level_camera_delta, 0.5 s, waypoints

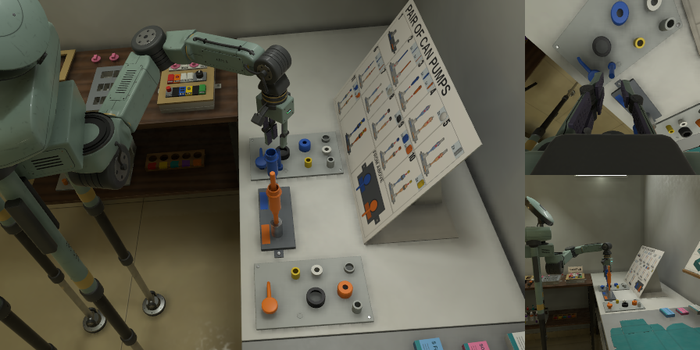R -23 916 895, 0 100 0, 79 0 -61, 28. Base. Camera 1053, -5 77 64, 100 7 0

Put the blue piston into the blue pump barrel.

R500562503500500500500
